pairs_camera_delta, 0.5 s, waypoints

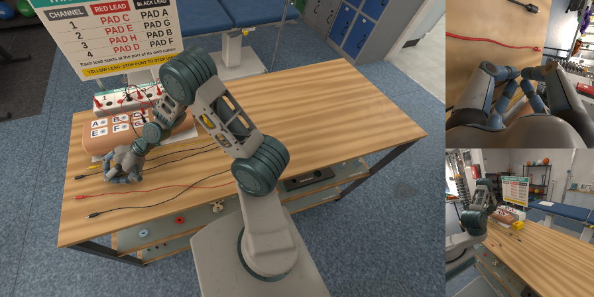R -403 98 747, -74 58 33, -66 -73 -19, 13, tips 0 -18 157, 16 0 155, 0 14 155, -19 0 156. Base. Head -18 56. Camera 1526, 0 -56 -83

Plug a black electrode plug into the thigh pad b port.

position x=+0 y=-10 z=-15 grip=-1 thumb thumb_x=+0 thumb_y=+1 thumb_z=-1 index index_x=+1 index_y=+0 index_z=+0 middle middle_x=+0 middle_y=+0 middle_z=+1 ring ring_x=+2 ring_y=+0 ring_z=-1 | base forward=+0 left=+0 turn_left=+0.0 | head pan=+0.1 tilt=+0.0
